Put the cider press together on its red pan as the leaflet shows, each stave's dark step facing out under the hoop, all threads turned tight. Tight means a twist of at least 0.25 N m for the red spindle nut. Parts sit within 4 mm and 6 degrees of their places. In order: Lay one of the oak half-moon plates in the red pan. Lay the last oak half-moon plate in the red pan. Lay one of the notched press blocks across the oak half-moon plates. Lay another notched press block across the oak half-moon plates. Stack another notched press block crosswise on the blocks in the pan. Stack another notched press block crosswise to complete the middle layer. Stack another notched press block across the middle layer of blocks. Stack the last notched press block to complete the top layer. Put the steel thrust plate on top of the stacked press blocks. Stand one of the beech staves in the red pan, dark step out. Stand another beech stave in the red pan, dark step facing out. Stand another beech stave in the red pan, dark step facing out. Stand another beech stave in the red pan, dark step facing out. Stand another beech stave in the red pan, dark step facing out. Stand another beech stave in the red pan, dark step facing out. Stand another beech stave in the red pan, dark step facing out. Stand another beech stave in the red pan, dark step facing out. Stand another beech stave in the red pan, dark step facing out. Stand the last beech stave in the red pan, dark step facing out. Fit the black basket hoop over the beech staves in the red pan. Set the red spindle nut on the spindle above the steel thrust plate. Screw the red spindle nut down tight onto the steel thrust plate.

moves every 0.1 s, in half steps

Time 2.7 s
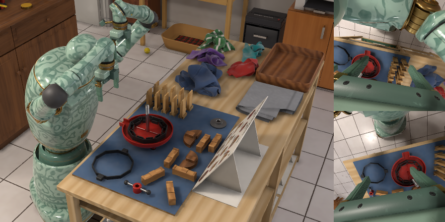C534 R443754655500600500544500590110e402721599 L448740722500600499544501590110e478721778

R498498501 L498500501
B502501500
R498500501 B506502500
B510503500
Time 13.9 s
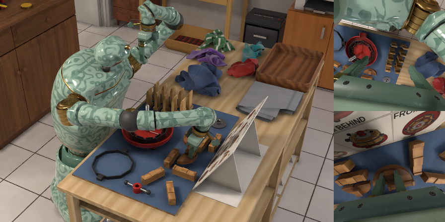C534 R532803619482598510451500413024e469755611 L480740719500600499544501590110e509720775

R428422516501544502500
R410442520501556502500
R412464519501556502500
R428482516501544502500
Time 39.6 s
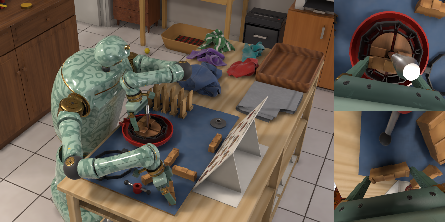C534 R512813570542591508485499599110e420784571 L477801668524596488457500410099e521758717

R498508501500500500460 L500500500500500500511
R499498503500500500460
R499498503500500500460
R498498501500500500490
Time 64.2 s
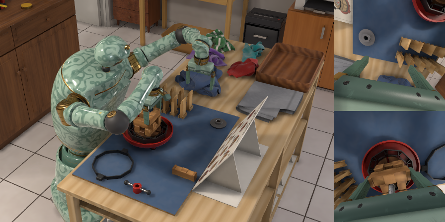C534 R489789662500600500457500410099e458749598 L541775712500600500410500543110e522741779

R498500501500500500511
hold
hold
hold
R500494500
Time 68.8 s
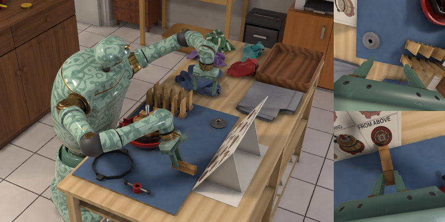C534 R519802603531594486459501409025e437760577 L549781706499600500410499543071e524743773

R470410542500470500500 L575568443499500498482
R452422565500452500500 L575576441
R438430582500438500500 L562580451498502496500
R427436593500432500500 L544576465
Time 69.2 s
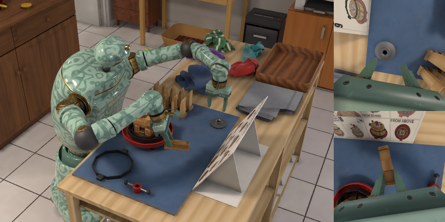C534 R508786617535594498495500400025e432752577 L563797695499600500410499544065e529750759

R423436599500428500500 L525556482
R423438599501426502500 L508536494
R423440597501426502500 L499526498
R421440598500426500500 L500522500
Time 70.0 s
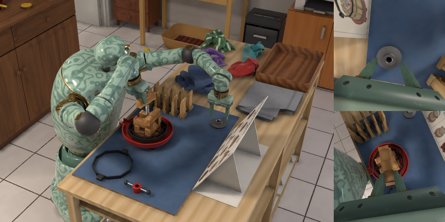C534 R477762657520594528582500443025e434740582 L565807693501600500410501543065e530757756

R460508548501462502500
R476544530503476501500
R489574514502488499500
R495588504
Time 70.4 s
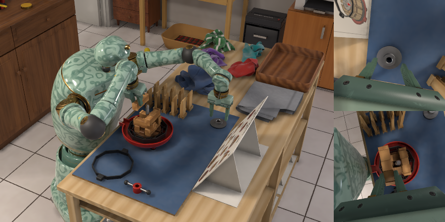C534 R473773662515594531590500457025e438744583 L565807693501600499410501543065e531757756

R498574501
R498548501
R498524501
hold
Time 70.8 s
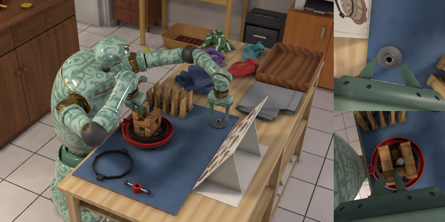C534 R472782662515594531590500457025e438751580 L565807693501600499410501543065e530757756

hold
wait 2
R500500500
R502504499501500502500
R505508498
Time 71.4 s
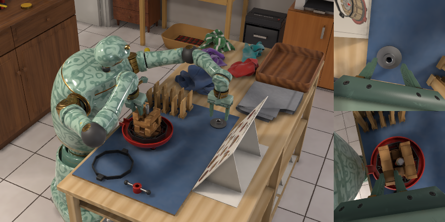C534 R473783662514594531590501457025e439751580 L565807693501600499410501543065e530757756

R505508498
R502508499
R500508500
R498510501
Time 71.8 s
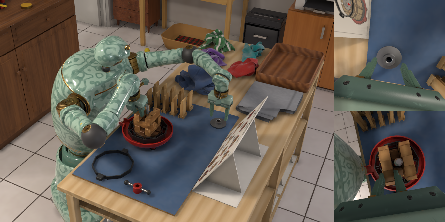C534 R474785662514594531590501457025e439753580 L565807693501600499410501543065e530757756

R498510501
R498508501
hold
hold
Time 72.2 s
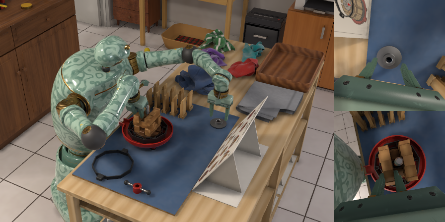C534 R474786662514594532590501457025e439754580 L565807693501600499410501543065e530757756

L500512500
L499524498
L499530498
R498502501498500501510 L499528498500500500460
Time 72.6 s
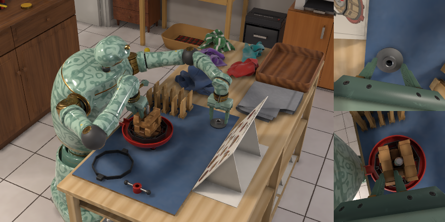C534 R474786662514594532590501457025e439754580 L566812692500600500410501543065e531759756

R498502501498500501509 L498518501500500500460
L498506501500500500460
L498504501500500500490
R500496500 L498502501500500500490
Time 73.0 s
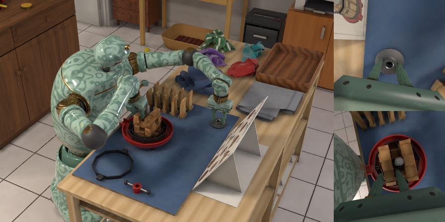C534 R473787662514594531590501457034e439754580 L566813692501600499410501543037e531760756

R500484500 L498498501500500500490
R498470501 L497490499
R498470501 L488476497500498500500
R499476498 L474458492500494500500
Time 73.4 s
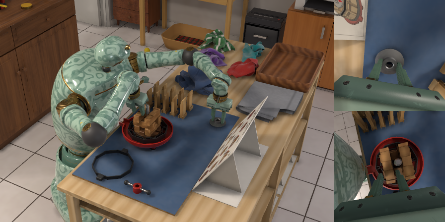C534 R474782662514594531590501457034e439751581 L565812692500600500410500543037e531759756

R498472486498502501500 L449440483500490500500
R497468464496504502500 L426430476500488500500e494472501
R498476431493508503500 L410426470500484500500
R500488400489510505500 L400428467500482500500
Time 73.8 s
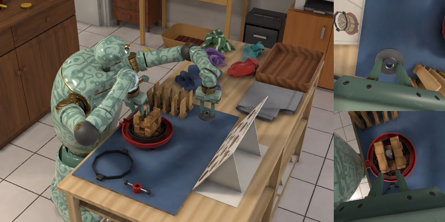C534 R474776651513595527588501453034e433748578 L548796687501600500406501533037e530753756

R500496382487512506500 L397430464500482500500
R501498377488512507500 L397430464500482500500
R500498376486512508500 L397430464498482501500
R500498376486514508500 L395430465498480501500
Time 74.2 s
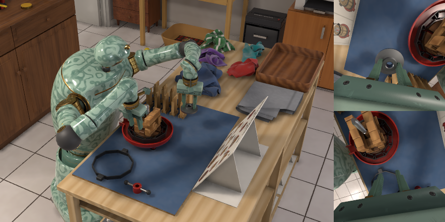C534 R474776624510598518584501445034e417749573 L526782679501600499402501520037e527746751

R500498376485514506500 L393430466500480500500
R499498374486512508500 L395430465500482500500
R499498374486512508500 L394432463498482501500
R502498375486514508500 L395432465499482503500
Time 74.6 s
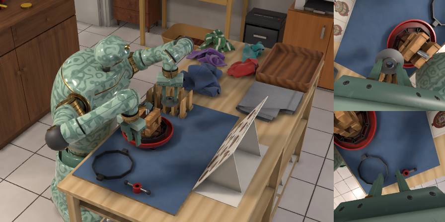C534 R475776597506599509578501438034e408749571 L504768672501600499400501506037e522737740

R500498380486514508500 L395440465501480502500
R500498391486512508500 L400452467500482500500
R500498419490508507500 L419476474498486501500
R500498445492504506500 L440498483498490501500
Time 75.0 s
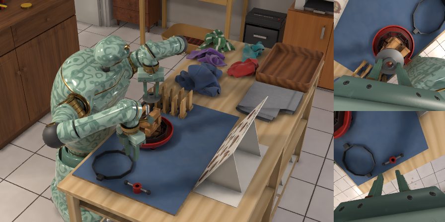C534 R474775578501600503573501432034e406746572 L486761666501600500400501495038e515730728

R501498473495502502500 L467516490
R500498491 L485522496500498500500
L495520498
L496516502e509522492
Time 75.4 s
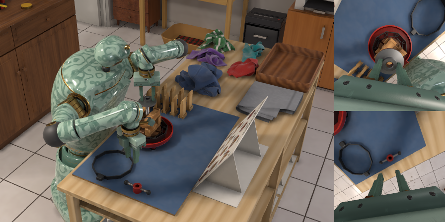C534 R475775574500600501573500432034e406745572 L482766665501600500400501492038e515733725

L498510501e508516499
Re499492503
hold
hold
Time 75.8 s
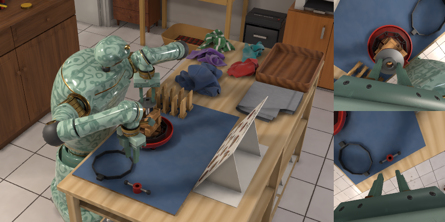C534 R474775575500600500573500431034e406744573 L482767665501600500400501492038e516735724

L499498503
hold
hold
hold
